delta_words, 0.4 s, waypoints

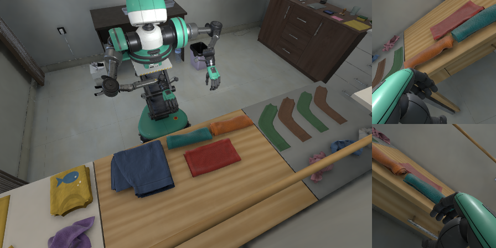R -67 892 812, 24 88 -42, 36 -48 -80, 42, tips 15 19 124, 21 75 126, 4 76 125, -13 76 122, -28 78 109. L 172 817 957, -8 100 -4, -44 0 90, 46, tips 15 -16 125, 21 -77 125, 4 -77 125, -13 -77 121, -27 -80 109. Base. Camera 1738, 1 80 61, 100 -1 0

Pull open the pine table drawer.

R left 8 down 79 near 64 tipnear 26 cw 2 tipright 10t500500500i500500500m500499500r500500500l500500500 L right 0 open 1t500500500i500500500m500499500r500500501l500500500 B500500500
